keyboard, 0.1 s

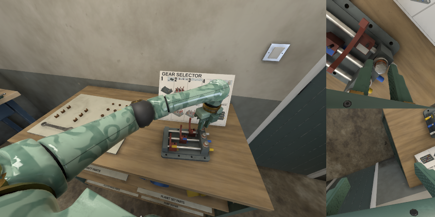R 509 43 210, 0 100 0, -93 0 36, 110. L 200 426 348, 0 100 0, 93 0 37, 27. Base. Camera 524, 0 66 75, 100 0 0

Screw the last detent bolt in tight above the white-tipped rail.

L> q12
